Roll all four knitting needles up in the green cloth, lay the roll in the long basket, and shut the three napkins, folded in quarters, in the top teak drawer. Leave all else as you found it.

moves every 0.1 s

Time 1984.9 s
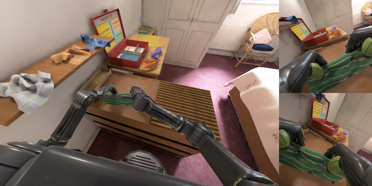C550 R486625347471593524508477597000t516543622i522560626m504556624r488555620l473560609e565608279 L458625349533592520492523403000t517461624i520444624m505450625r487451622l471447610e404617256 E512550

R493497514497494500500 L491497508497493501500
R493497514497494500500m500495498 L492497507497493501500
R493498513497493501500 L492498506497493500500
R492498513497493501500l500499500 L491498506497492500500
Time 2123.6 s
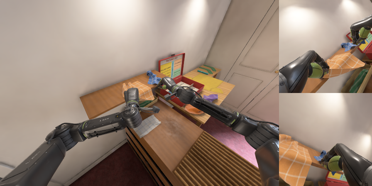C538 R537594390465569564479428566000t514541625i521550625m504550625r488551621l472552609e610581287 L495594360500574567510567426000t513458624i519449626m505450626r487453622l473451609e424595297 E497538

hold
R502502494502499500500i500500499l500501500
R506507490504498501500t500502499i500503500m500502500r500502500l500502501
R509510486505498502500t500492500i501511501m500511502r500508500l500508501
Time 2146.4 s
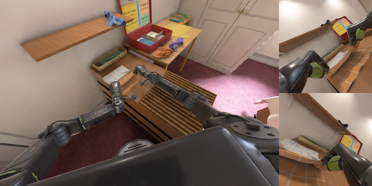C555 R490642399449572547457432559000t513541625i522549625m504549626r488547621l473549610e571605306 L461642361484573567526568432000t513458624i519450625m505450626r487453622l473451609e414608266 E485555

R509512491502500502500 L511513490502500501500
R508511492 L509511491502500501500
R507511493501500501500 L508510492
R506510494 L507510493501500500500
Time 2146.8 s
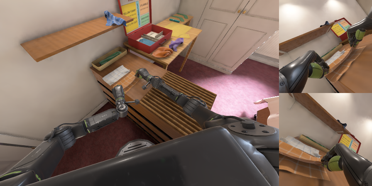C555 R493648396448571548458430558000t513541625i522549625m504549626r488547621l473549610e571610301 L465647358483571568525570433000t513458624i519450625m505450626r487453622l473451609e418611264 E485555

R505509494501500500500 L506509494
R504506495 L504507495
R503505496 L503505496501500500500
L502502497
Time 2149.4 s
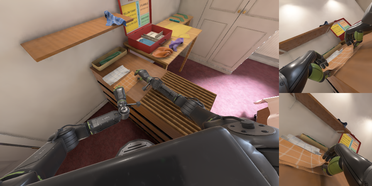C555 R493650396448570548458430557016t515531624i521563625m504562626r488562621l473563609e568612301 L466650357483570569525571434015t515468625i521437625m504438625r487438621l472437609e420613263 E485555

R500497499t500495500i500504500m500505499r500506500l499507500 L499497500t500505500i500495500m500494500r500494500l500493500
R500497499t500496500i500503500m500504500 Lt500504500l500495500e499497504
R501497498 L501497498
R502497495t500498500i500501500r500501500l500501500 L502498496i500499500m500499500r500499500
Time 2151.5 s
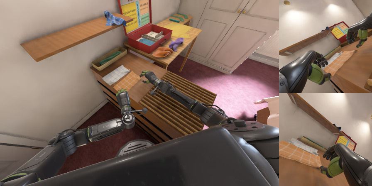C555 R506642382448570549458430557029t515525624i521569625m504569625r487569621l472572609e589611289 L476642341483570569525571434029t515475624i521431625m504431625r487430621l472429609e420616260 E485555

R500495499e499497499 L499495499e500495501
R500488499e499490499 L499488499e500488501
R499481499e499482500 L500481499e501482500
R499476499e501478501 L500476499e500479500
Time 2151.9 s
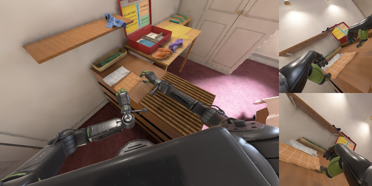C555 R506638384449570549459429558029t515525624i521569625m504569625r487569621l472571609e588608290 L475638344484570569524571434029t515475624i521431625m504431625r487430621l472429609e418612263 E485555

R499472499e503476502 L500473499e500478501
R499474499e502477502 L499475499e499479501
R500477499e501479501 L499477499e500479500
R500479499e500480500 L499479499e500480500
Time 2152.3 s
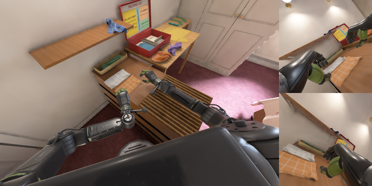C555 R508636381449570550459429558029t515525624i521569625m504569625r487569621l472572609e590606288 L476635341485570569524571434029t515475624i521431625m504431625r487430621l472429609e419611261 E485555

R500479499e499480500 L499480499e501480500
R499479499e499480500 L499480499e501480500
R499479499e499480500 L499479499e501480500
R499479499e499480500 L500479499e501480500
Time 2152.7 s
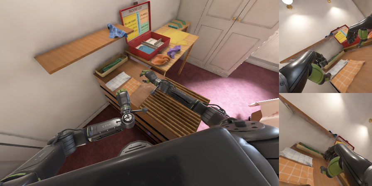C556 R507638380449570550459429558029t515525624i521569625m504569625r487569621l472572609e590608287 L476638340485570569524571434029t515475624i521431625m504431625r487430621l472429609e419613260 E485555

R500480499e499480500 L500480499e501480500
R500483498e497482499 L499484499e501480500
R499490498e496489498 L499490498e501486500
hold
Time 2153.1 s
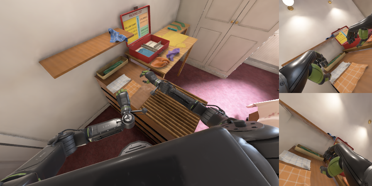C554 R505634385448570549459429558029t515525624i521569625m504569625r487569621l472572609e587604292 L474634345484570569525571434029t515475624i521431625m504431625r487430621l472429609e417608264 E485555

hold
R500497499
hold
hold
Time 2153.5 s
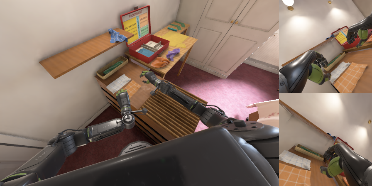C554 R505635385448570549459429558029t515525624i521569625m504569625r487569621l472572609e587604292 L474635345484570569525571434029t515475624i521431625m504431625r487430621l472429609e417609263 E485555

B502502499
B509507496
B520515492
B531523488
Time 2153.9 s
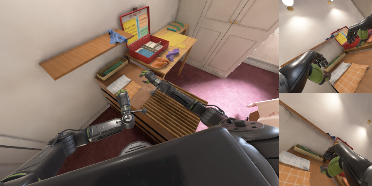C555 R505640388449570550460429558029t515525624i521569625m504569625r487569621l472572609e584610295 L473640348484570570524571434029t515475624i521431625m504431625r487430621l472429609e414614269 E485555

B540530484
B546535482
B548537481
B548536481
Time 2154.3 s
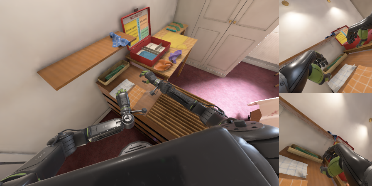C555 R509642382449570550459430558029t515525624i521569625m504569625r487569621l472572609e591611288 L477642342485570569524571434029t515475624i521431625m504431625r487430621l472429609e421615261 E485555

B545533482
B539529484
B530523488
B521516492
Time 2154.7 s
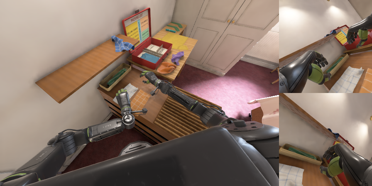C556 R504639382449571550460430559029t515525624i521569625m504569625r487569621l472572609e586608287 L473639342485571569524571433029t515475624i521431625m504431625r487430621l472429609e416612261 E485555

L502498497500500501500 B510507496
hold
hold
hold
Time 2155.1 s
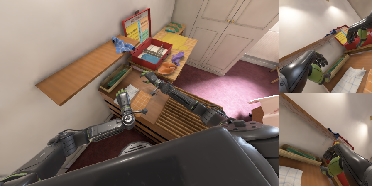C555 R508640382449570550459429558029t515525624i521569625m504569625r487569621l472572609e591610288 L477640342484570569524571434029t515475624i521431625m504431625r487430621l472429609e420614261 E485555

hold
hold
hold
hold
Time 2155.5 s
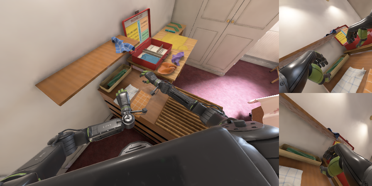C555 R507641383449570549459430558029t515525624i521569625m504569625r487569621l472572609e589610289 L476641343484571569524571433029t515475624i521431625m504431625r487430621l472429609e420614262 E485555

hold
hold
hold
E509487
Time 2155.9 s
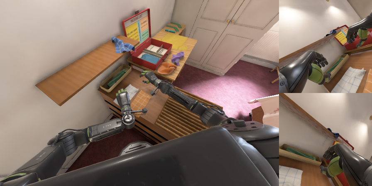C555 R508641383449570549459429558029t515525624i521569625m504569625r487569621l472572609e589610289 L476641343484570569524571434029t515475624i521431625m504431625r487430621l472429609e419614262 E485555

E524464
E538444
E539441
E528459
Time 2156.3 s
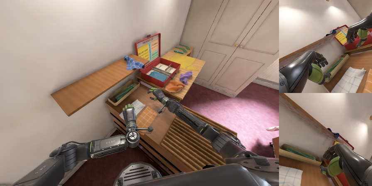C547 R523643377454570554465429562029t515525624i521569625m504569625r487569621l472572609e595613275 L488643340491570570517571431029t515475624i521431625m504431625r487430621l472429609e423617265 E492544

hold
hold
hold
hold
hold
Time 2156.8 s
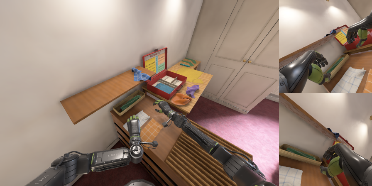C540 R532646377458570557470429564029t515525624i521569625m504569625r487569621l472572609e597615270 L495646342496570571512571430029t515475624i521431625m504431625r487430621l472429609e425620273 E495540

hold
R502494500 L500490504t500502500i500498500m500498500r500498500l500498500
R506489502500501500500 L500480509t500504500i500496500m500496500r500496500l500496500
R509485503 L501472512499499499500i500497500m500497500r500497500
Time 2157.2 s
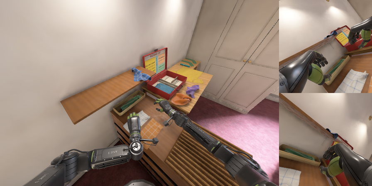C540 R534643378458570558470430564029t515525624i521569625m504569625r487569621l472572609e598614271 L495641345496571571512571430035t515478624i521428625m504428625r487428622l473426609e425619274 E495540

R510484504500501500500 L502469512t500504500i500497500m500497500r500497500l500497500
R511482504500502500500 L502465514t500502500e503488516
R512481504500502500500 L502463516t500503500i500497500m500497500r500497500l500497500e504486519
R512479505 L502463517499499499500e505486518
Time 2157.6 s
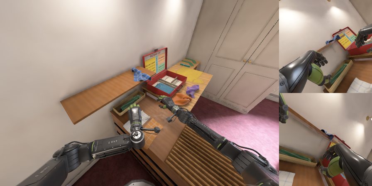C540 R539636380460570559472429565029t515525624i521569625m504569625r487569621l472572609e603609272 L496626352496571570514570430041t515481624i521425625m504425625r487424622l473422610e426614280 E495540

R512478506500502500500 L502463517t500503500i500497500m500497500r500497500l500497500e507486517
R512478505500502500500 L502465518499500499500e507485516
R511479505500502500500 L501468519499500499500t500503500i500497500m500497500r500497500l500497500e507485516
R510479506 L501473519499499499500
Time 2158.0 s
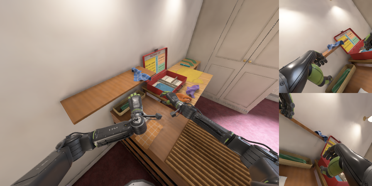C540 R545627383461570560474430566029t515525624i521569625m504569625r487569621l472572609e608602274 L497612361496573568515568428047t514484624i521422625m504422625r487421622l473419610e429608287 E495540

R508479506500501500500 L501478519498500499500t500503500i500497500m500497500r500497500l500497500
R507478507500502500500 L501482521498500499500
R505478508500502500500 L500485523497500499500t501503500i500497500m500498500r500497500l500498500
R503477510499502500500 L499487525496500498500
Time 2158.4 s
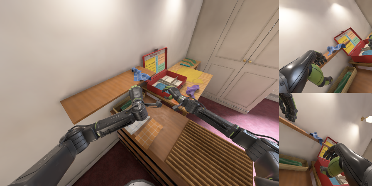C540 R548618387462570560476430567029t515525624i521569625m504569625r487569621l472572609e612594277 L498605371497576565516564425053t515487624i521419625m504419625r487418622l473416610e432603292 E495540

R503476511499502499500 L498488527495500498500t500503500i500498500m500498500r500498500l500498500e507483512
R502476511499502499500 L498488528494500498500t500502500e508481513
R502476512 L498488529494500497500t500502500i500498500m500497500r500498500l500498500e510482512
R501476512499501500500 L498490529494500497500
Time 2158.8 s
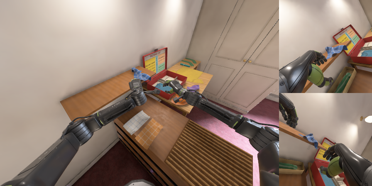C540 R549609392464572560477431569029t515525624i521569625m504569625r487569621l472572609e613585283 L497602383500582557519556419058t515490624i521417625m504416625r487416622l473414609e436595297 E495540

R501476511498502499500 L498490528494500498500t500502500i500497500m500497500r500497500l500498500
R501478510 L498491525494500498500t500502500i500498500r500498500
R500481509499502499500 L498493522494500497500t500503500i500498500m500498500r500498500l500498500
R499485507 L498494518496501498500
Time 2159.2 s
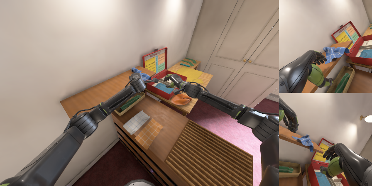C540 R549600397467573559478433571029t515525624i521569625m504569625r487569621l472572609e613575288 L497599394503587549520547414063t515492624i521414625m504414625r487414622l472411609e442588301 E495540

R499487505 L498494513497500499500
R499492502 L498496506
hold
hold
L499499498
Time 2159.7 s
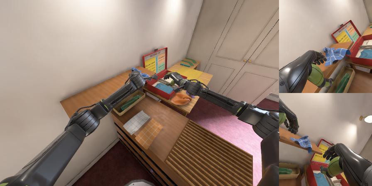C540 R549598398467573559478433571030t515525624i521569625m504569625r487569621l472572609e613572289 L497598397503588547520546413064t515493624i521414625m504414625r487413622l473412609e444585302 E495540

hold
hold
R498499498
L498499498
R498499498
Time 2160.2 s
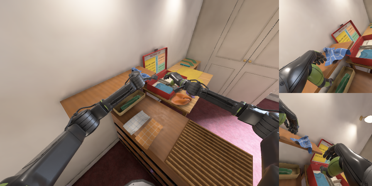C540 R549598398467573559478433571030t515525624i521569625m504569625r487569621l472572609e612573289 L497598397503588547520546414064t515493624i521414625m504414625r487413622l473412609e444585302 E495540

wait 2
R499499499
L499500500
L498502503
L498503506e502495501
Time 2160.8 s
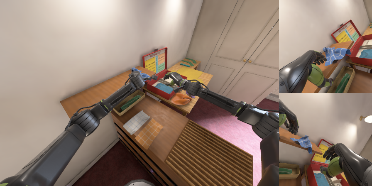C540 R549598398467573559478433571030t515525624i521569625m504569625r487569621l472572609e612573289 L497599398503588547520546413064t515493624i521414625m504414625r487413622l473412609e444585302 E495540

L498504507e502492503
L498505508e504492503
L497506509e505492503
L498506509e505492502
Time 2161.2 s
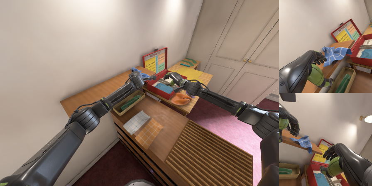C540 R549598398467573559478433571030t515525624i521569625m504569625r487569621l472572609e612573289 L496602402503588547520546413064t515493624i521414625m504414625r487413622l473412609e445582304 E495540

L498506508e505492502
L498505506e505494501
L498505504e504496500
L498505502e503496501
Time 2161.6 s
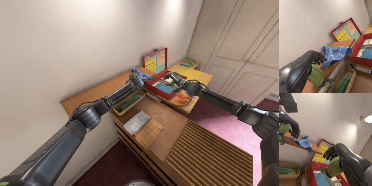C540 R549598398467573559478433571030t515525624i521569625m504569625r487569621l472572609e612573289 L495605406503588547520546413064t515493624i521414625m504414625r487413622l473412609e446580304 E495540

L498504501e503496501
L498503500e502496501
L499503499499500499500e502495501
L499503499e503495501
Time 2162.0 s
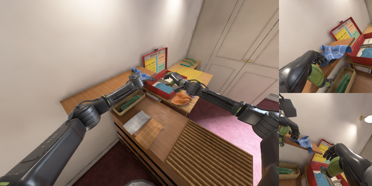C540 R549598398467573559478433571030t515525624i521569625m504569625r487569621l472572609e612572289 L495607406503588547521545413064t515493624i521414625m504414625r487413622l473412609e446578305 E495540

L499503499499500500500e503494501
L499502499499501500500
L498502498
Lt500497500i500501500r500505500l500505500e501497501
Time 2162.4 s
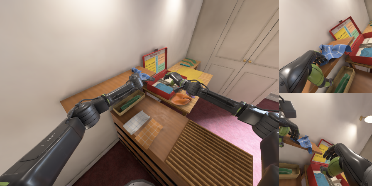C540 R549598398467573559478433571030t515525624i521569625m504569625r487569621l472572609e612573289 L495608407504589546520545413065t515493624i521414625m504412625r487413622l473412609e445577306 E495540

Lt500495500i500502500m500502500l500505500
L499502498500499500500l500503499e502495501
L499502496t500497500i500503500m500503500r500504500l499500498e500495501
L499501495501499500500t500497500m500504500l499500498e500498501
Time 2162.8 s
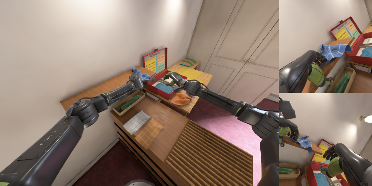C540 R549598398467573559478433571030t515525624i521569625m504569625r487569621l472572609e612573289 L495608406503588547520546413059t515488624i521416625m504412625r487416622l473418610e444575306 E495540

L500501495501499500500i500502500r500505500l499501499
L500501494502499500500t500498500i500502500m500504500r500505500
L500501493502499500500t500498500i500503500m500504500r500505500l500502500
L500501493502499500500t500498500m500504500r500505500l500502500
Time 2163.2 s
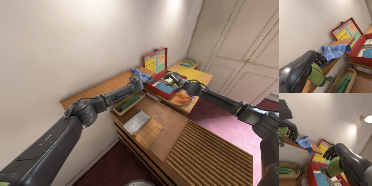C540 R549598398467573559478433571030t515525624i521569625m504569625r487569621l472572609e612573289 L496608405502587550521548415054t515486624i521418625m504415625r487419622l472419609e443575306 E495540

L500501494503499500500t500497500i500502500r500505500l500502500
L500501494503499501500i500502500m500504500r500505500l500502500
L500501494503499501500t500497500i500502500r500501500l500502500
L500500494504499501500i500503500m500504500r500501500l500503500
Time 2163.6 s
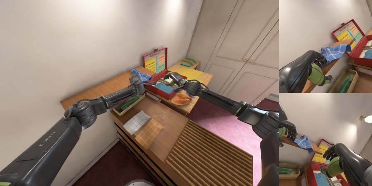C540 R549598398467573559478433571030t515525624i521569625m504569625r487569621l472572609e612573289 L496608403500584554521553418047t515483624i521422625m504419625r487422622l473422609e442577305 E495540

L501500495504499501500t500497500r500501500
L500500495505498501500i500503500m500504500l500502500
L501500494506498501500t500497500l500502500
L500500494507498502500t500496500i500505500m500505500r500506500l500503500
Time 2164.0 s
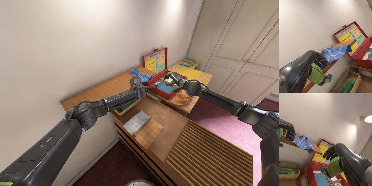C540 R549598398467573559478433571030t515525624i521569625m504569625r487569621l472572609e612573289 L496608402497579561522560423041t515480625i521425625m504422626r487422622l473425609e442579305 E495540

L500500495508498503500i500505500m500505500
L500500495509498503500t500496500i500505500m500505500r500506500l500503500
L501500494509498502500i500504500m500506500r500504500
L500500495508498502500t499496500i500505500m500506500r500505500l500503500
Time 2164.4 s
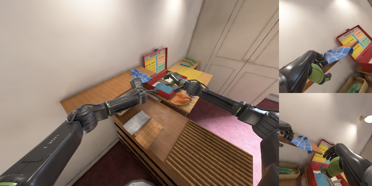C540 R549598398467573559478433571030t515525624i521569625m504569625r487569621l472572609e612573289 L497608400492571570522570432032t516475625i521430626m504427626r487430622l473429609e443582304 E495540

L500500496507499502500m500506500
L499500496506499502500t500497500i500504500m500506500r500504500l500503500
L499501496505499502500t500496499i500504499m500503499r500506500l500506500
L499501497503499501500t500499500i500502500m500505499r500502500l500502500
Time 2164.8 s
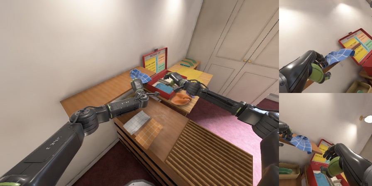C540 R549598398467573559478433571030t515525624i521569625m504569625r487569621l472572609e612573289 L497608399489564576521576439025t515472625i521434626m504431626r487434622l473432609e444584303 E495540

Lt500497499i500503499m500503499r500505499l500505500
Lt500497499m500503499r500503499
Lt500501500i500501500r500500499l500498500
Lt500502501m500504499
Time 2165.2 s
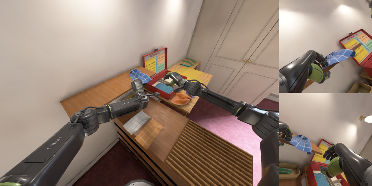C540 R549598398467573559478433571030t515525624i521569625m504569625r487569621l472572609e612573289 L497608399488562577520578441020t515469624i521435625m504433626r487435622l473436609e445584303 E495540

Lm500502500r501503499l500499500
L499501498501499500500t500497499i500503499m500503499r501505500l500504500e506499501
L500501498504497501500t500499500i500502500m500504500r500501500l499500500e510500499
L500502497505496502500t500496499i500503499m500502499l500503500
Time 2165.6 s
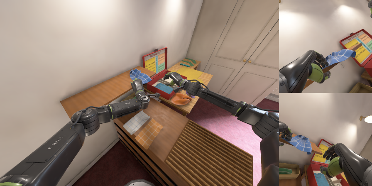C540 R549598398467573559478433571030t515525624i521569625m504569625r487569621l472572609e612573290 L497608399486560579521580444019t515469624i521436625m504433626r488436622l473436609e446584303 E495540

L501502496506496502500r500502499
L501502496506496503500i499503499m500502499r500501500l500503500
L500501496506496503500
L500501497505496502500t500499500
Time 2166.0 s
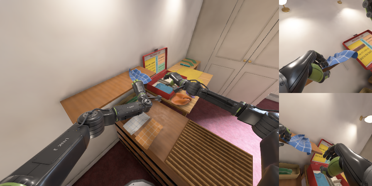C540 R549598398467573559478433571030t515525624i521569625m504569625r487569621l472572609e612573289 L498608398479551583520586452016t515467623i521437625m504433625r487436622l472438609e451586302 E495540

L499500497504497501500
Lt500503501i500500501m500504500l500496500
Lt500499500i501500500m500501500r500505500l500499500
Lt500502501m500503500r500501500l500497500
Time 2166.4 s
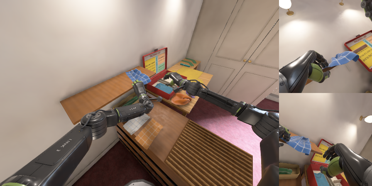C540 R549598398467573559478433571030t515525624i521569625m504569625r487569621l472572609e612573289 L498608397476548585520588456016t515467624i521438625m504434626r487437622l472436609e453587301 E495540

L498500499m500503500
Lm500504499
Lt500501500i500500501m500504499r501500499
Lm500505499r500500499
hold
L498500500m500505498
L497499501500499500500i499500499m500506498
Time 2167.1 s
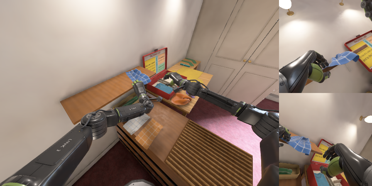C540 R549598398467573559478433571030t515525624i521569625m504569625r487569621l472572609e612573290 L498608398476548585520588456017t515469624i521437626m504436626r487437621l473435609e454587302 E495540

L497498502501499500500
L497498503501500500500
L497497503501500500500m501504499
L497496503501500500500
